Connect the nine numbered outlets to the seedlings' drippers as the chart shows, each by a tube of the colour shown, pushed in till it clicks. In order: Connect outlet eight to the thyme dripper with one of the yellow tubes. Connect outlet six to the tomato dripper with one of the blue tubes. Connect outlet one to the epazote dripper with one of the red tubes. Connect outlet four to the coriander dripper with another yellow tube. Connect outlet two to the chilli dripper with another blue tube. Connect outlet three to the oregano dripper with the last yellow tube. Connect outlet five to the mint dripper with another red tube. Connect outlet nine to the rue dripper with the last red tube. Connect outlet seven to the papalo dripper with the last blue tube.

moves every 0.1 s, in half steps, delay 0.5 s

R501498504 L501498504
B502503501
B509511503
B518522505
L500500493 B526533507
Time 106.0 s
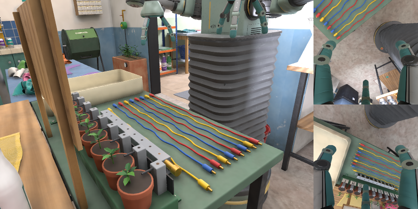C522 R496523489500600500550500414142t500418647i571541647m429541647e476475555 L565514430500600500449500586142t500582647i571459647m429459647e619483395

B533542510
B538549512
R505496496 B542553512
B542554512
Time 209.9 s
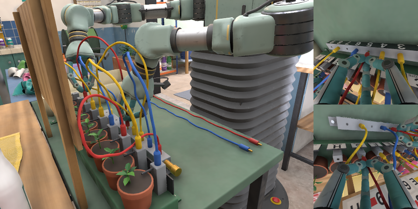C522 R439551417508591458516458411001t500493646i508503647m491503647e462495507 L476568396464591522578542454001t500507646i509497647m492497647e562508357

L503514500
hold
hold
hold
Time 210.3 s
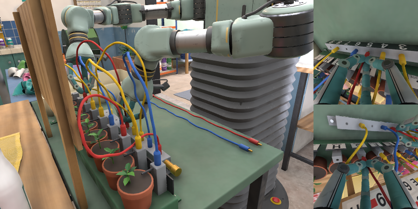C522 R439552417508590458516457411001t500493645i508504647m491504647e462496507 L475569396464590522578543454001t500506645i509496647m492496647e562509357

hold
R504516502516500501500 L504516502493500488500
R503518500528500504500 L502518503486500475500
R503524500539500506500 L501522504480500467500
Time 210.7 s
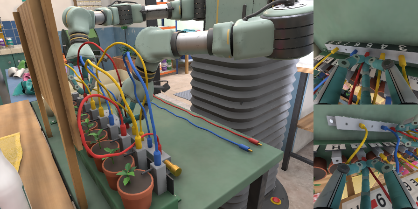C522 R439553417508590457516457411001t500494645i508504647m491505647e462496507 L475570396463590522578543454001t500506645i509496646m492496647e562510358

R502528499540500507500 L500528503480500463500
R500534500532500506500 L501534502484500472500i491505495m509505495
R500538503m509495496 L503538500i491504496m509505496
R499544506t500504498i490495495m510494495 L503538500i491504496
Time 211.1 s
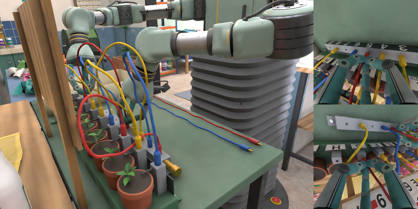C522 R439553417508591458516457411001t500494645i508504647m491505647e462496506 L475570396464591522578542454001t500506645i509495646m492496647e562510358

R500550507t500502499i491496496m509495496 L504542499i490504496m510504496
L504544499i491504496m509504496
hold
hold
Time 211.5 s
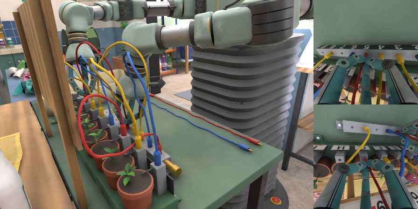C522 R439553417504597475518475405002t500494645i509505647m491505647e465491495 L475572396479597513583525450002t500506645i510496646m491496647e552504364

hold
hold
R502512503t500501500i492497497m509497497 L502512499t500499499i492503497m508503497
R504490505t500497500i497500498m504499498 L503488498t500504501i496501499m503500499
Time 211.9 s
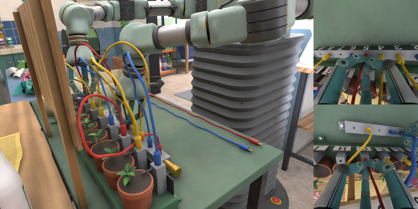C522 R439555417503597477518477404002t500494645i509504646m490505646e465492494 L475572396480597511583523450002t500505645i510496646m491496646e551504365

R508482517t500492501i502502500m499502500 L515480496t500508501i501498500m498498500
R516480535t500491501i504503500m497503500 L529478496t500509502i503497501m495496501
R539474558503500500500i504504500m496503500 L550476503498500497500i502496500
R567466572507498502500 L566472515494502495500
R593452583519492508500i501501500m499501500 L579464525486508485500i501499500
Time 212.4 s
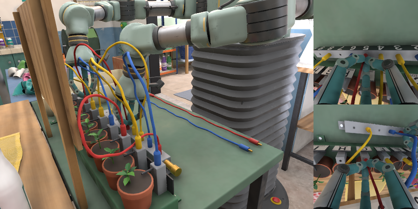C522 R439555417503597477518477404002t500494645i509504646m490504646e465492493 L475572396480597511583523450002t500505645i510496646m491496646e551504365

R609442591532486513500e496460535 L589460525476514475500e492432503
R621448601543482518500e510414523 L612466516469518466500
R624468612550480520500 L635478503463520460500
R620498620554480522500 L657494489460522457500
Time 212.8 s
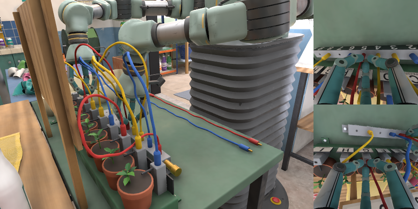C522 R440553421504598480518479404012t500486646i512507646m488507646e464489499 L478570395482598511584521450013t500514646i513493647m488493647e553502363

R616528621557478522500 L670508480458522457500
R606554618557478522500 L675520473459522456500
R598574614557478522500 L674530469459522456500
R593588610556478521500 L673536467460522457500e494508505
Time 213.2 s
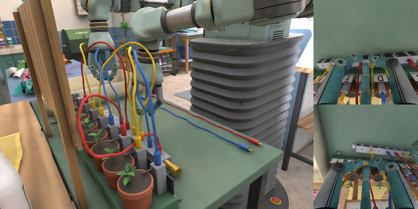C522 R455546435499600493524493403015t500485646i513508646m486508646e463481509 L491565399493600502582507443015t500515647i514492646m486492647e555493362

R589596605554478522500e509568403 L667540469460522457500e490540500
R579596595551478522500e510602400 L653540470462522459500e486558508
R569596581548480521500e517618400 L630540473463522460500e475568514
R546590558543482518500e524620409 L592536479466520465500e464560529
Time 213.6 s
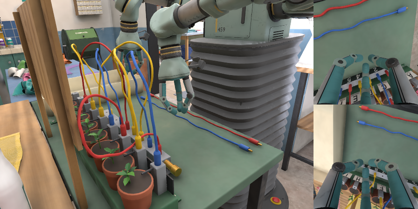C522 R473548454486597521534524409015t500485646i513508646m486508646e465470507 L517565396514597479573475436015t500515647i514492646m486492647e555483362

R528582537536486515500 L558532484472516469500
R513556518526490511500 L528522491480510480500
hold
L504502499496502495500
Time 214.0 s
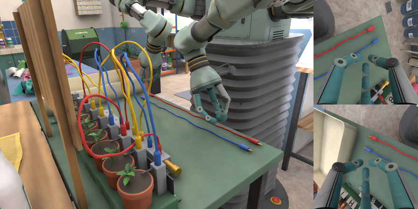C522 R487562472470584546539554426015t500485646i513508646m486508646e467478493 L544571390531584456556446437015t500515647i514492646m486492647e554487362

hold
hold
hold
R503514518504500502500 L517514500496500498500
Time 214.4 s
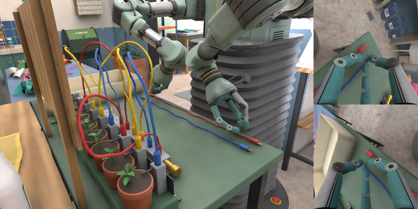C522 R492574480460571558539571441015t500485646i513508646m486508646e471495480 L556576386539571441540429442015t500515647i514492646m486492647e549495367

R504530532505498504500 L532530496493502498500
R506544535506498505500 L538546497
R504546525 L528546497496502498500
R502534513 L516534498
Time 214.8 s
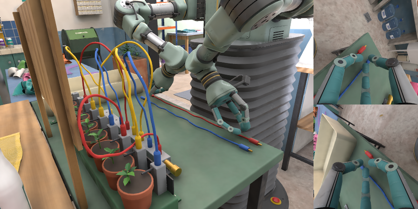C522 R493577480457567560539574445015t500485646i513508646m486508646e472496478 L557576386541567438537426444015t500515647i514492646m486492647e548496368

L507518500
Ri501502501
Ri501504502 Lm500496501
Rm499506502 Li501495502m500495501
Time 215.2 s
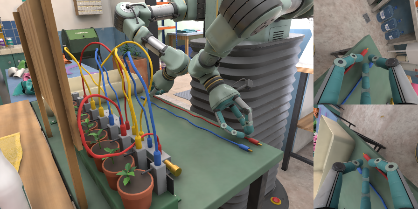C522 R493579483457566562538575447015t500485646i513508646m486508646e472500478 L560579385541566437536425445015t500515647i514492646m486492647e548500368

Ri502506503 Li502494503m500494502
Rt500504500i498503502m503503502 Lt500495500i498498502m504498501
Ri497502502m503502502 Li497498502
Rt500504500i497502501m504502501 Lt500495500i496499501m505499501
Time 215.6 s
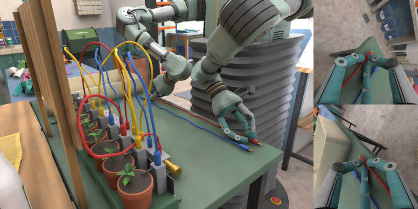C522 R493584485455564562538576448012t500485646i512504645m487504645e472504477 L562584385541565436535424446012t500515647i512496645m486496646e548503369

Rt500500501i496501501m505501501 L502502499500500500500t500500499i496499501m505499501
Rt500501500i499503500m502503500 Lt500494497i495500498m506499498
Rt500506497i493499497m508499497 Lt500492496i492501496m509501496
Rt500508496i492499496m508499496
Rt500507497i492499497
hold
